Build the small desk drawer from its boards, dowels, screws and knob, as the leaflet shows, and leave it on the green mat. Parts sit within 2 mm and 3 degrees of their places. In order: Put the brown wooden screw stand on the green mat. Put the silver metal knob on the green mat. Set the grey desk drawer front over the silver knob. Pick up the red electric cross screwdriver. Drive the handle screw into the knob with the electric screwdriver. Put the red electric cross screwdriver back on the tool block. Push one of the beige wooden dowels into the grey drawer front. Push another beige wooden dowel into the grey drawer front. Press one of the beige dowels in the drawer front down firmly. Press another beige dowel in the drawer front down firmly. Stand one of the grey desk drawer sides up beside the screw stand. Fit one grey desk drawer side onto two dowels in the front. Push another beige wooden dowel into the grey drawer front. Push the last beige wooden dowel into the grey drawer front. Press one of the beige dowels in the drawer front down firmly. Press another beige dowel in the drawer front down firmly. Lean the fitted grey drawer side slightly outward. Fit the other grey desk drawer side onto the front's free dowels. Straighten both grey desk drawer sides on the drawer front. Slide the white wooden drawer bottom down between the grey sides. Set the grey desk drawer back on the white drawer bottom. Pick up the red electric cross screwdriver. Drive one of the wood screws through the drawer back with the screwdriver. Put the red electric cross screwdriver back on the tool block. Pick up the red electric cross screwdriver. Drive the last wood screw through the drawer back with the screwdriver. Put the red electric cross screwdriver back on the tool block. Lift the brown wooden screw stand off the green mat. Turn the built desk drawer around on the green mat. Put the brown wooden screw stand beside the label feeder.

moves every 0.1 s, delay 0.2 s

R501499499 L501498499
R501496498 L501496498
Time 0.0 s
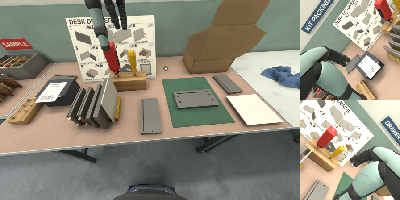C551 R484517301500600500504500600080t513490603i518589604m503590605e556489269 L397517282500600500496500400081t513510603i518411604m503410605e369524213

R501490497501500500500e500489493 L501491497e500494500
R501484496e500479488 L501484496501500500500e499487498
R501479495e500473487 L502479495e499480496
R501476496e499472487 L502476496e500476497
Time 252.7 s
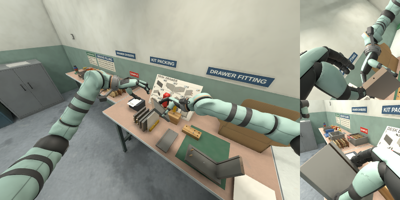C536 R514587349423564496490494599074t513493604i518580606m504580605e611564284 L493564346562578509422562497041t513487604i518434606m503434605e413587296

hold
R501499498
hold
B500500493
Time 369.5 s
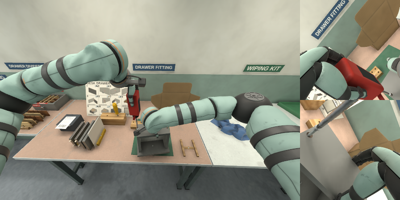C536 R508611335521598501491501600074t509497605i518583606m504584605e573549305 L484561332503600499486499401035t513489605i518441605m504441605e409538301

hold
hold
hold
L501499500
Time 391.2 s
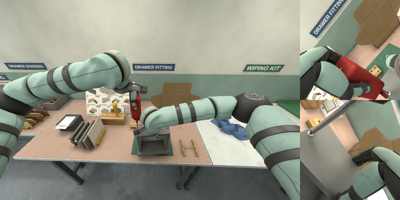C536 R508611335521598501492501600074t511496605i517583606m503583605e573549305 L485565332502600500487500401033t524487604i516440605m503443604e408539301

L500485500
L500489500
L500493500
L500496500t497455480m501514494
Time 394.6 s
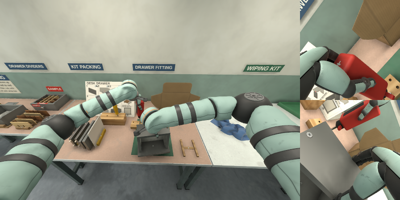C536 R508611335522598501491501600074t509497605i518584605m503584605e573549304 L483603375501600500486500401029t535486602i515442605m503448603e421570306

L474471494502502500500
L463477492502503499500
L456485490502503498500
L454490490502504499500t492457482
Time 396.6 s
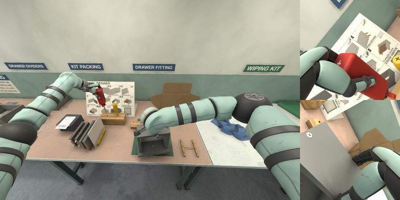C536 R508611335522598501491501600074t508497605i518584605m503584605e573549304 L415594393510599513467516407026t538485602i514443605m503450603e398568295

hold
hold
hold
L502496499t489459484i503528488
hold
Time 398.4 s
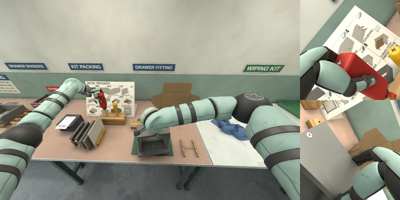C536 R508611335522598501491501600074t508497605i518584605m503584605e573549304 L415603394509599514468516407026t538485602i514444604m503450603e400572295

L500513499
L502507499
L502503499
L501500499
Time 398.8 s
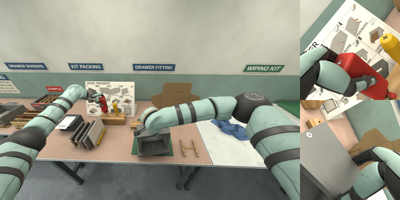C536 R508611335522598501491501600074t508497605i518584605m503584605e573549304 L415612394509599514468516407026t538485602i514444604m503450602e401576294

hold
hold
L501500499t491467490i503521492m501506496
L501501499t496488499i501508498m500502499
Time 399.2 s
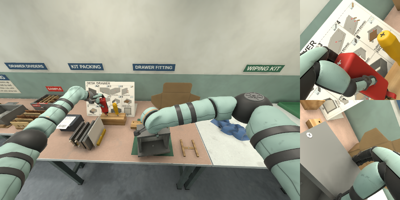C536 R508611335522598501491501600074t508497605i518584605m503584605e573549304 L415614394509599514468516407026t538485602i514444604m503450602e401577294

L501500499t500501500i499500500m500499500
Li499499500
Lt500501499i500498500m500498500
Lt500501499i500498500m500498500
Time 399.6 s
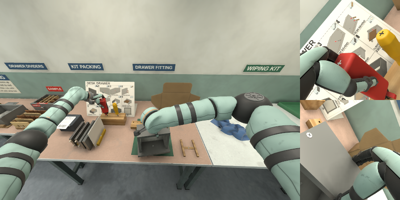C536 R508611335522598501491501600074t508497605i518584605m503584605e573549304 L415614394509599514468516407030t539488602i514442605m503449603e401577294

Lt497503500i500494500m500492501
Lt482506503i501487500m500486502
Lt483509503i502483500m500483502
Lt487512502i503482500m500481501
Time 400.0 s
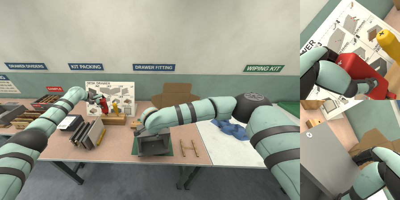C536 R508611335522598501491501600074t508497605i518584605m503584605e573549305 L415614394509599514468516407037t537490601i514437605m503443603e401577295

Lt488509501i502488500m500485501
Lt491505500i502495500
Lt493501500i501501500
L501498499500499500500
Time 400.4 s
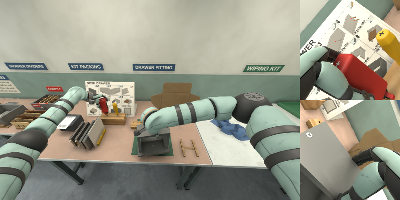C536 R508611335522598501491501600074t508497605i518584605m503584605e573549305 L415614394509599514468516407070t518502604i516418605m503422605e402577295

L503497498499493501500
L505495496497488502500
L505495496496486501500
L504495497496485501500
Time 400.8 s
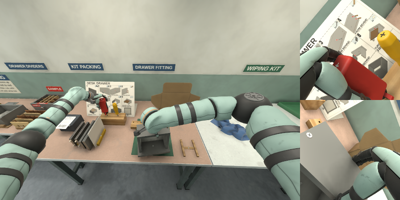C536 R508611335522598501491501600074t508497605i518584605m503584605e573549305 L415614394508599513474514404070t513503604i517419605m503420606e400577294

L504497499496485501500
L503498499496485502500
L502498500496485502500
L501498500496485501500
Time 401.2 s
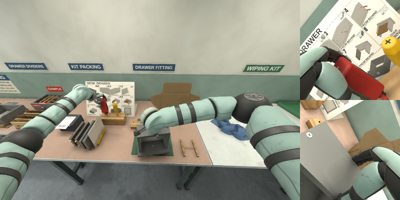C536 R508611335522598501491501600074t508497605i518584605m503584605e573549305 L416613393504600508496508400070t513503604i517419605m503420606e399575294

L501499500495485501500
L501499500496486502500
L502498500498491501500
hold
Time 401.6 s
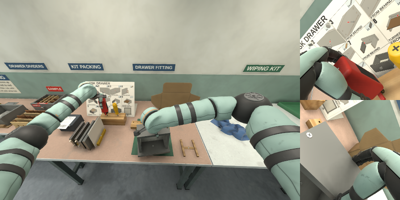C536 R508611335522598501491501600074t508497605i518584605m503584605e573549305 L416612393500600502519502402070t513503604i517419605m503420606e403574296

hold
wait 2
L500500499t500497500i500503500m501502499
L500501499t500494500i500506500m501504499
L500500499m500505500
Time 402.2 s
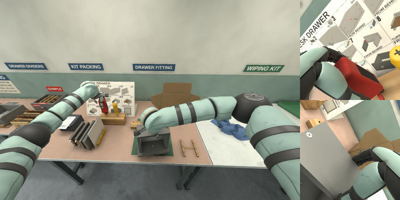C536 R508611335522598501491501600074t508497605i518584605m503584605e573549305 L416612393500600501524501403070t513503604i517419605m503420606e404573297

Lt500495500i501506500m500505500
Lt499495500i501506500m500505500
Lt499495500i500506500m500505500
Lt500495500i500505500m500505500
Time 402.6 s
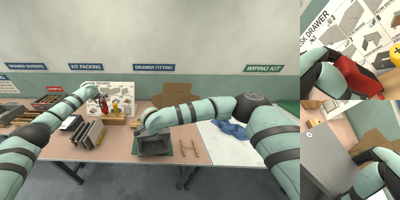C536 R508611335522598501491501600074t508497605i518584605m503584605e573549305 L416613392500600501524501403059t513497604i517426605m503425605e404573297

Lt500495500i500505500m500505500
Lt500495500i500505500m500505500
Lt500495500i500505500m500505500
Lt500496500i500505500m500505500
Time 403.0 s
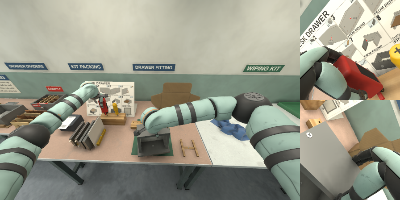C536 R508611335522598501491501600074t508497605i518584605m503584605e573549305 L416613392500600501524501403047t513491604i518433605m504431605e404573297

Lt500501500i500499500m500505500
Lt500499500i500501500m500499500
Lt501481497i499511498m500504499
Lt503463489i499523494m500510497
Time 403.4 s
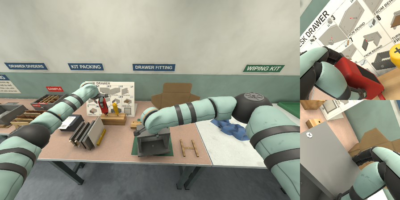C536 R508611335522598501491501600074t508497605i518584605m503584605e573549305 L416613392500600501524501403041t513489605i518436605m504437605e404573297

Lt505455480i499530489m500516495
Li499530488m500516494
Lt506456479i500533487m501518494
L501497500i497532487m501519494
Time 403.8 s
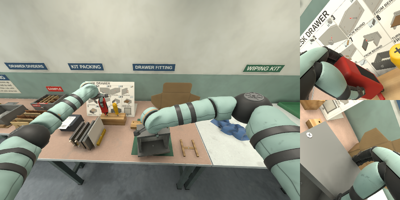C536 R508611335522598501491501600074t508497605i518584605m503584605e573549305 L416613392500600501524501403036t513485604i517437605m503436605e404573297

L501486500t507454478i493529488
L502473499
L505460495
L510452491
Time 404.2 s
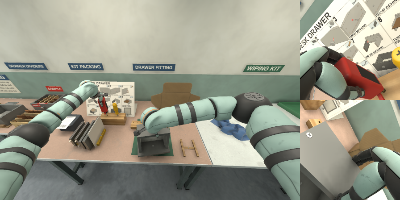C536 R508611335522598501491501600074t508497605i518584605m503584605e573549304 L416609392500600501524501403035t511486605i518438605m504437605e404573297

L520456483e492483498
L530466474e491488496
L534473470e492491496
L536476468
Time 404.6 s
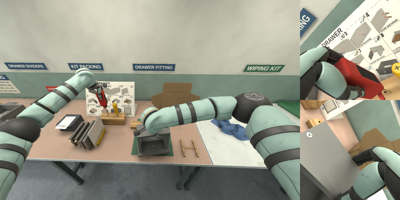C536 R508611335522598501491501600074t508497605i518584605m503584605e573549304 L422592387500600502524502403035t512486605i517438605m504437605e400566297

L538479468
L540479471499500500500
L544485478
L548492487
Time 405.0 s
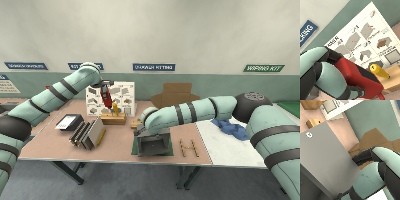C536 R508611335522598501491501600074t508497605i518584605m503584605e573549304 L438582373500600502524502403035t512486605i517438605m504437605e397562295

L551500498t508454478m500517494
L552506506
L551508510500500500500
L550509510
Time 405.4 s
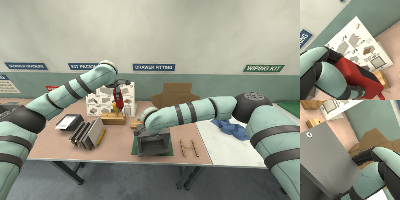C536 R508611335522598501491501600074t508497605i518584605m503584605e573549305 L458581369499600501524501403035t513486605i517438605m504438605e406559301

L545510509
L537511507501500500500t502454477i500531488m501515494
L522513504
L508514501
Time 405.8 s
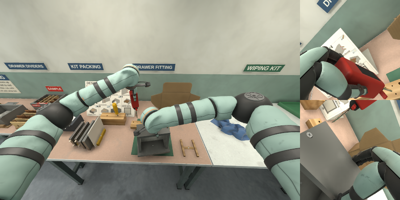C536 R508611335522598501491501600074t508497605i518584605m503584605e573549304 L479586373499600501524501403035t517486605i517438605m503439605e423560308

L501508500
hold
hold
hold
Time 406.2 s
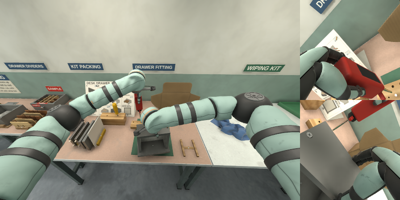C536 R508611335522598501491501600074t508497605i518584605m503584605e573549304 L483591374499600501524502403035t512485604i521438605m505437605e429562308

hold
hold
L499499500
hold
L499499499
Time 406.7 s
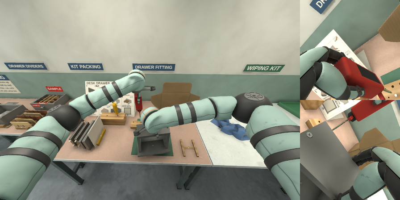C536 R508611335522598501491501600074t508497605i518584605m503584605e573549304 L483591374499600501524502403035t512485604i521438605m505437605e428562308

Lt508455478m499518494
hold
hold
L500510502500500501500
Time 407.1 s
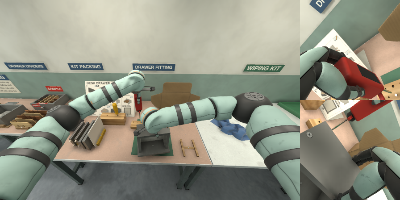C536 R508611335522598501491501600074t508497605i518584605m503584605e573549304 L482591374499600501524502403035t512485604i521438605m505437605e428563308

L500522503499500502500
L501524502
L500519500
L500511499
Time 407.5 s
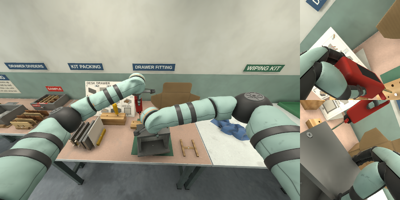C536 R508611335522598501491501600074t509497605i518584605m503584605e573549304 L482596375497600501524501403035t514486605i521438605m504437605e429565308

L500505499
L500501500
L500499500
hold
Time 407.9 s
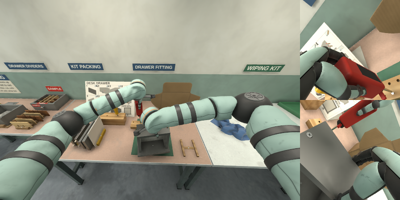C536 R508611335522598501491501600074t509497605i518584605m503584605e573549304 L482603375497600501524501403035t514486605i521438605m504437605e429569308

hold
L499498499
L498499498
hold
L499498499
